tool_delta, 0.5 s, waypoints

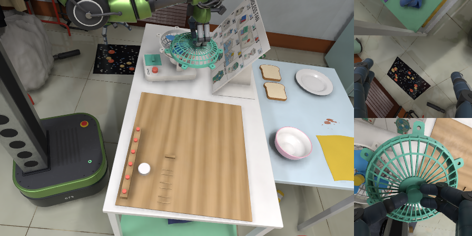R 127 529 757, 2 100 -6, 32 -6 -94, 17, tips 0 -16 128, 12 18 130, -12 18 130. L -226 828 1181, 32 92 22, -76 39 -52, 126, tips 0 75 145, 12 -74 147, -12 -74 147. Base. Camera 1578, 9 79 61, 99 -11 0

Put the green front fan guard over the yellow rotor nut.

R504379502500503443485t500506497i500493496m500492495 L500500500i500500500m500500500 B499500500
